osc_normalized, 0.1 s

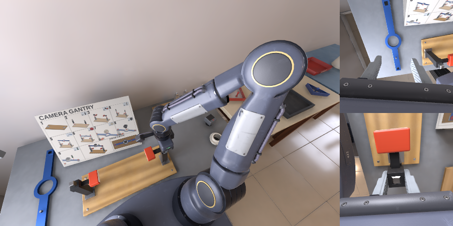R 304 -114 165, 1 0 -100, 100 2 1, 31. L 439 441 322, 0 0 -100, -27 -96 0, 62. Base. Camera 42 -30 759, 57 -25 -78, -41 -91 0

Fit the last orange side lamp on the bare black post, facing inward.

[-0.001, 0.000, -0.015, 0.000, 0.000, 0.000, 1.00, 0.000, 0.000, 0.000, 0.000, 0.000, 0.000, -0.12, 0.000, 0.000, 0.000]
